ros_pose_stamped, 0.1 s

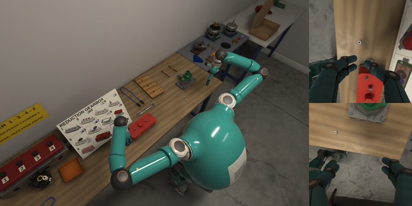R 303 -400 203, 0 1 -100, 23 -97 -1, 101, tips 0 -60 145, 12 58 146, -12 59 146. L 378 366 106, -2 0 -100, 100 2 -2, 15, tips 0 16 145, 12 -16 146, -12 -16 147. Base. Camera -86 577 1195, 42 -41 -81, -68 -73 2
right_pose: {position: {x: 0.3026, y: -0.4000, z: 0.2034}, orientation: {x: -0.993, y: -0.115, z: -0.003, w: 0.003}}
right_gripper: {position: 0.1011}
right_thumb: {thumb_x: 0.0000, thumb_y: -0.0597, thumb_z: 0.1452}
right_index: {index_x: 0.0115, index_y: 0.0582, index_z: 0.1465}
right_middle: {middle_x: -0.0115, middle_y: 0.0587, middle_z: 0.1461}
left_pose: {position: {x: 0.3784, y: 0.3659, z: 0.1058}, orientation: {x: -0.699, y: -0.715, z: 0.008, w: 0.009}}
left_gripper: {position: 0.0153}
left_thumb: {thumb_x: 0.0000, thumb_y: 0.0165, thumb_z: 0.1451}
left_index: {index_x: 0.0115, index_y: -0.0161, index_z: 0.1461}
left_middle: {middle_x: -0.0115, middle_y: -0.0158, middle_z: 0.1468}
base: {forward: 0.0000, left: 0.0000, turn_left: 0.000}

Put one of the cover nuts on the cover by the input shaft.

right_gripper: {position: 0.1014}
right_index: {index_x: 0.0115, index_y: 0.0584, index_z: 0.1464}
right_middle: {middle_x: -0.0115, middle_y: 0.0591, middle_z: 0.1460}
left_pose: {position: {x: 0.3714, y: 0.3961, z: 0.0848}, orientation: {x: -0.571, y: -0.820, z: 0.014, w: 0.011}}
left_gripper: {position: 0.0157}
left_thumb: {thumb_x: 0.0000, thumb_y: 0.0167, thumb_z: 0.1452}
left_index: {index_x: 0.0115, index_y: -0.0164, index_z: 0.1462}
left_middle: {middle_x: -0.0115, middle_y: -0.0159, middle_z: 0.1471}
base: {forward: 0.0001, left: 0.0001, turn_left: 0.000}
